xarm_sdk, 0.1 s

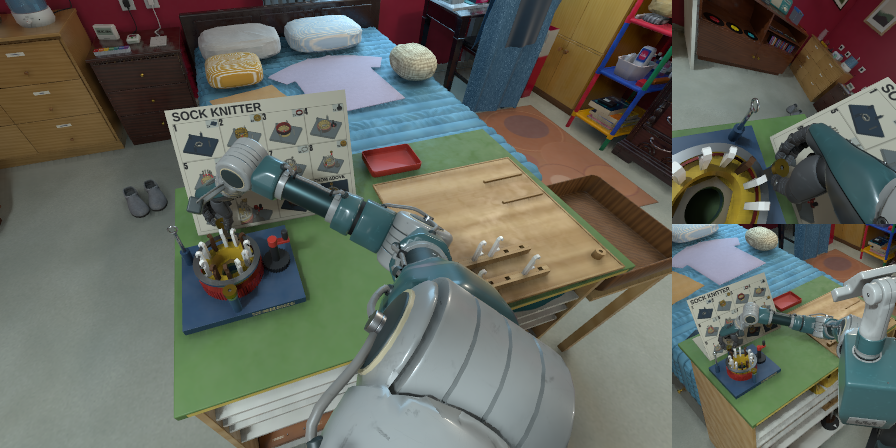R 567 -380 96, 0 0 -100, 100 -4 0, 19, tips 16 30 125, 24 64 125, 6 64 125, -10 40 63, -21 39 57. Base. Head -60 48. Camera 92 -73 648, 34 -58 -74, -87 -50 0
arm.set_servo_cartesian([566.9, -380.3, 96.1, 179.8, -0.2, 87.5])
arm.set_gripper_position(166)
arm.move_thumb(15.7, 30.2, 124.6)
arm.move_index(23.9, 63.8, 125.4)
arm.move_middle(6.1, 64.0, 125.2)
arm.move_ring(-10.1, 40.0, 63.0)
arm.move_little(-21.2, 39.3, 56.7)
base.move(0.0, 0.0, 0.0)
head.move(-60.0, 47.7)

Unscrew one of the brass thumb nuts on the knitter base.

arm.set_servo_cartesian([567.2, -380.4, 96.2, 179.7, 0.2, 115.0])
arm.set_gripper_position(31)
arm.move_thumb(16.1, 45.2, 120.1)
arm.move_index(22.9, 56.8, 123.4)
arm.move_middle(6.1, 56.5, 122.4)
arm.move_ring(-10.1, 40.0, 60.3)
arm.move_little(-20.3, 40.3, 55.1)
base.move(0.1, -0.1, 0.0)
